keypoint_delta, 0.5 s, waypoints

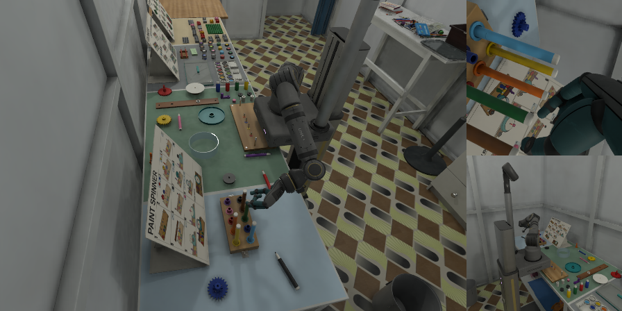R 92 693 441, -77 53 35, -41 0 -91, 16, tips 12 19 104, 13 60 105, 5 36 62. Base. Camera 858, 4 74 67, 100 -5 0

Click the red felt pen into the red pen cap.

R516487535564536528538532536t500501500i500500500m500500500
